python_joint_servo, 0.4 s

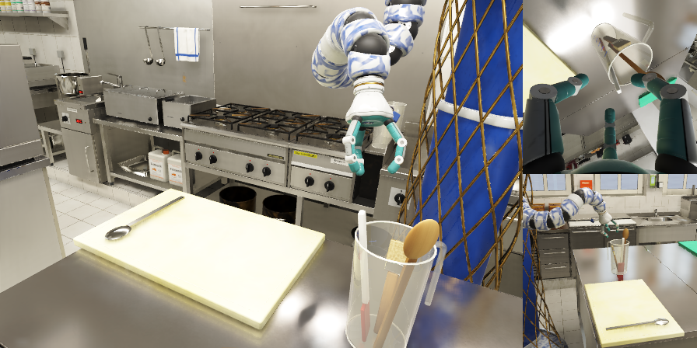R joints -59 8 28 28 64 -33 1, 519 337 334, 13 44 -89, 13 88 46, 70, tips 0 -43 147, 37 21 146, -37 21 146. Torso joints 877. Camera 916 908 585, -27 -89 -38, -96 28 3
arm.servo_j([-1.036, 0.140, 0.497, 0.492, 1.124, -0.568, 0.010])
arm.gripper.move(0.070)
arm.move_thumb(0.000, -0.043, 0.147)
arm.move_index(0.037, 0.021, 0.146)
arm.move_middle(-0.037, 0.021, 0.146)
torso.move(0.877)

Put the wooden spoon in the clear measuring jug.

arm.servo_j([-0.885, 0.131, 0.487, 0.529, 1.197, -0.580, 0.015])
arm.move_middle(-0.037, 0.022, 0.146)
